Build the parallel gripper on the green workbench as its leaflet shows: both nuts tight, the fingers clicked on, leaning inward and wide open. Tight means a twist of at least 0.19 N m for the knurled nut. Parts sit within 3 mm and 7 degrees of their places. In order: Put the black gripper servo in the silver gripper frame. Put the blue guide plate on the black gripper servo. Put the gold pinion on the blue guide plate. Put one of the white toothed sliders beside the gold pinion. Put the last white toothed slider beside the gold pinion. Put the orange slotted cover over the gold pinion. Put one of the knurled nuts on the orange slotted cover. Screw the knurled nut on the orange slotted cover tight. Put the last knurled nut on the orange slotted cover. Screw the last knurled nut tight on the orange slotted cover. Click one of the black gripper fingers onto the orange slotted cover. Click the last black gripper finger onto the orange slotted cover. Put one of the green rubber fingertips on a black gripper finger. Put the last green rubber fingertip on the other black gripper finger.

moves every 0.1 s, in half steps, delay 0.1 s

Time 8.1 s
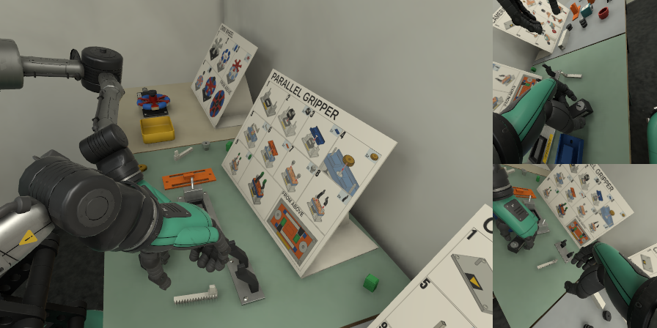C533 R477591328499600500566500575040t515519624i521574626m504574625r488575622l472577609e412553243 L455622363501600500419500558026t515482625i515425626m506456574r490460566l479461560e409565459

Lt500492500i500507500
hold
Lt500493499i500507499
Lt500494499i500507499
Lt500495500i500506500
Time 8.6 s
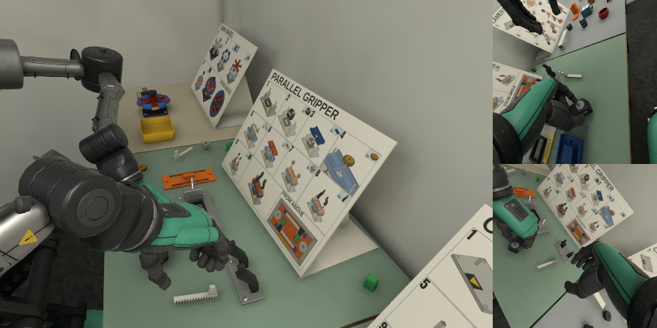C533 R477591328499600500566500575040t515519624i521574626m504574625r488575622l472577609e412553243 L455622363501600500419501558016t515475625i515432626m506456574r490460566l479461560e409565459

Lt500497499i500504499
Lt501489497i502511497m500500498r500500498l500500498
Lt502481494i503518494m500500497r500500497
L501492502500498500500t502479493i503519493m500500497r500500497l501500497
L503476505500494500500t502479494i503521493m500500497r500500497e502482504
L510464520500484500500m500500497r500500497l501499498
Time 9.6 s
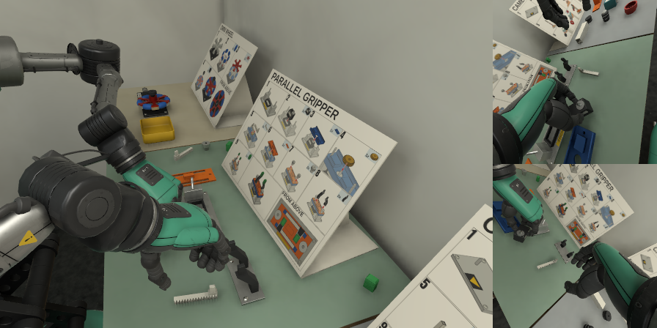C533 R477591328499600500566500575040t515519624i521574626m504574625r488575622l472577609e412553243 L459614372501600500408501539012t515472624i516434625m506456568r490460560l479460555e407561462

L532484566500442500500e496490506
L533488568502442499500m500500497l500499498e499494503
L532494569503446501500m500499498r499499498e499498503
L529500564501454502500e497500504
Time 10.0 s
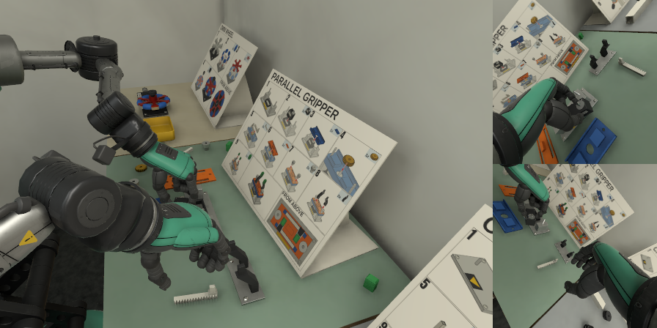C533 R477591328499600500566500575040t515519624i521574626m504574625r488575622l472577609e412553243 L466610387501600500400501497012t515472624i516434625m506456564r491459558l479459552e405560465

L525510557500464500500m500499499r499499499l500499499e495504504
L518518540502476499500e496506502
L509522522r500498499
L504518507502496499500
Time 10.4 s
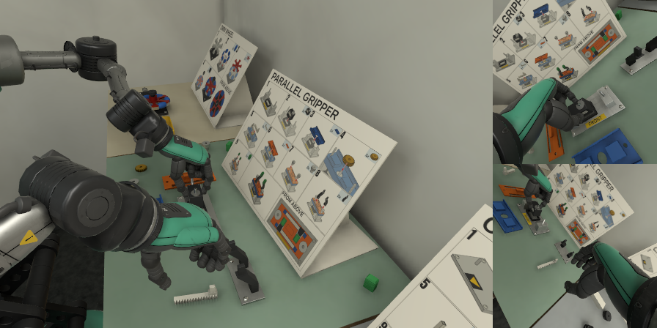C533 R477591328499600500566500575040t515519624i521574626m504574625r488575622l472577609e412553243 L471612399500600500405500469012t515472624i516434625m506455563r490459556l478458551e404560466

L501510502
L500502500500500500500
hold
hold
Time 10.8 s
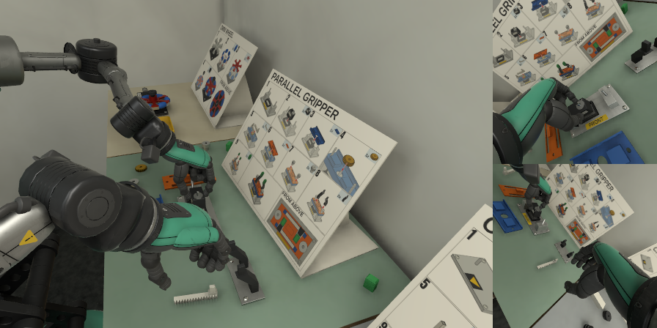C533 R477591328499600500566500575040t515519624i521574626m504574625r488575622l472577609e412553243 L472615400500600500405500468012t515472624i516434625m506455563r490457556l478458551e404562465

hold
L498500501
L496504500501496497500
L496508500
L497510499t503480494
L498510501
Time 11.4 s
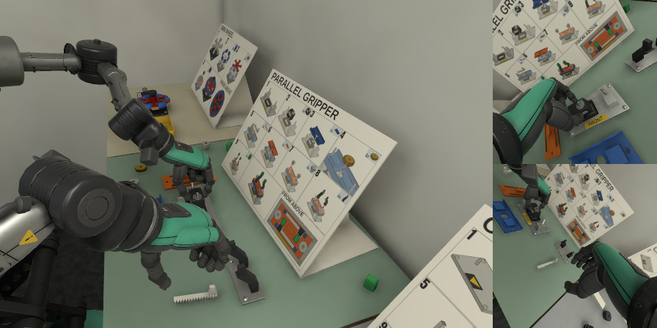C533 R477591328499600500566500575040t515519624i521574626m504574625r488575622l472577609e412553243 L471616400502600501406502466012t515472624i516434625m506455563r490457556l478458551e404562465

L500508500
L500508500
L500510500
L498510501
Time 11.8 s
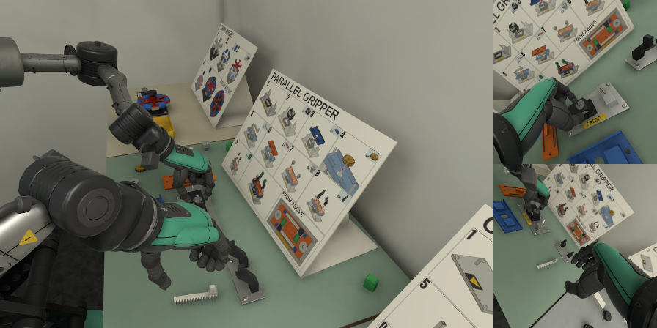C533 R477591328499600500566500575040t515519624i521574626m504574625r488575622l472577609e412553243 L471618400502600501406502466012t516472624i516434625m506455563r490457556l478458551e404563465

L498508501
L500506500
hold
hold
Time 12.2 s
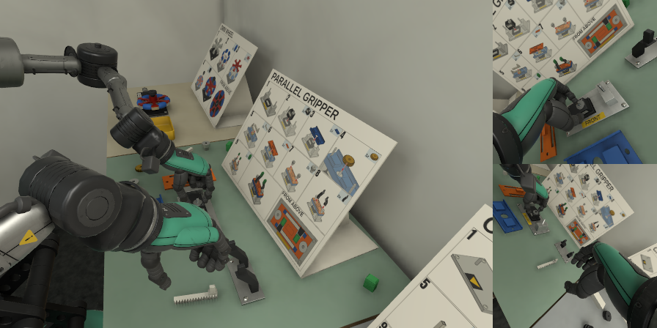C533 R477591328499600500566500575040t515519624i521574626m504574625r488575622l472577609e412553243 L471620400502600501406502466012t516472624i516434625m506455563r490457556l478458551e404564465

hold
L500502500t502487497i501513496
Lt500498500i500502500
Lt500501500i500499500
Lt500501500i500498500
Lt500502500i500498500
Lt500502500i500498500
Lt500508500i500493500m500501503r500502502l500501502
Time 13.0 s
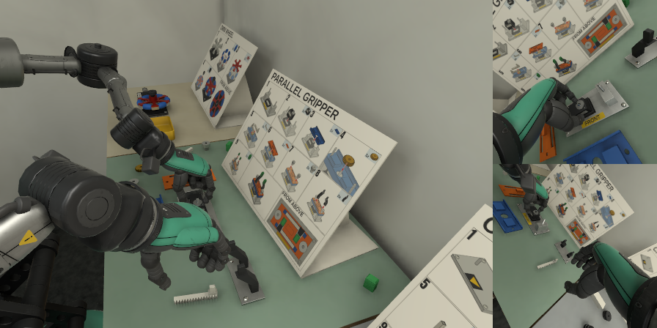C533 R477591328499600500566500575040t515519624i521574626m504574625r488575622l472577609e412553243 L471620400502600501406502466016t515474624i516432626m506455563r490457556l478458551e404564465

Lt500512500i500488500m500502507r500501504l501502503
Lt500516500i500484500m500502507r500503505l501502505
Lt500517500i500483500m500500506r500501506l500501503
Li499489500m500500505
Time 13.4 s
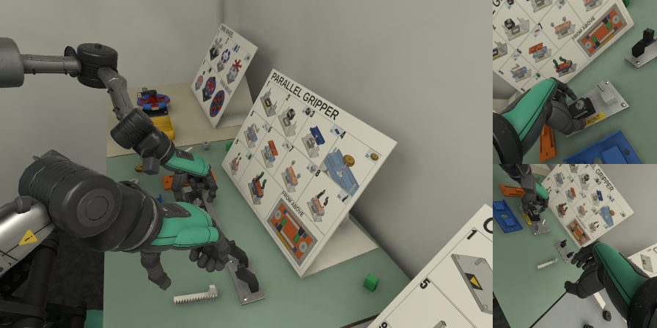C533 R477591328499600500566500575040t515519624i521574626m504574625r488575622l472577609e412553243 L471620400502600501406502466029t515484625i516422626m506457568r490459559l478460553e404564465

Lr500500504l500500502
Lm500500502
Lr500500502
Ll500500502
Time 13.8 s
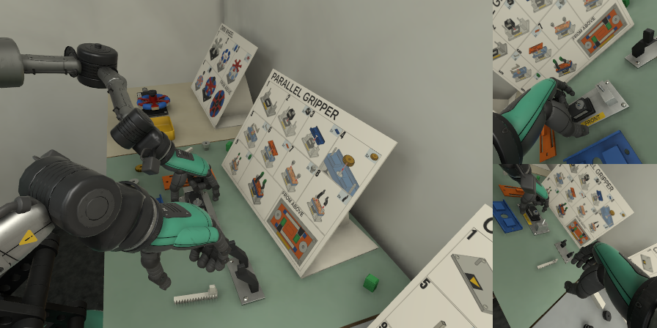C533 R477591328499600500566500575040t515519624i521574626m504574625r488575622l472577609e412553243 L471620400502600501406502466050t515498625i515409626m506457574r490460565l478460557e404564465

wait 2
Ll501500501
hold
L500498500
L500490500
L500476500
L490460498
